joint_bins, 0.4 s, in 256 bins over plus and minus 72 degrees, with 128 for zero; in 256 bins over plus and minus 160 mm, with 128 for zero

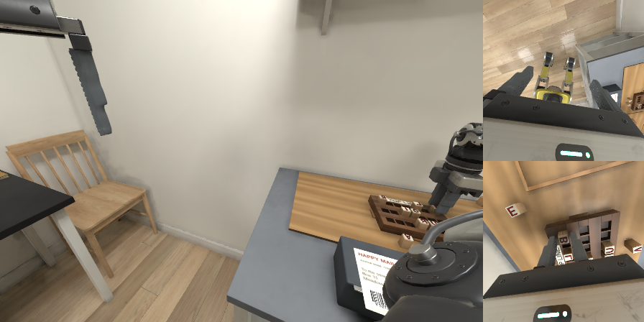R joints 34 119 -83 57 -43 71 81, 68 -756 62, 0 0 -100, -50 86 0, 28. L joints 128 10 -76 77 -55 115 -100, 341 5 356, 0 0 -100, 0 -100 0, 110. Torso joints 312. Base. Camera 112 -58 397, 71 -56 -43, -62 -78 0

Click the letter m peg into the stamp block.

125 131 134 125 128 134 127 65 128 128 128 128 128 128 128 255 128 128 128 128
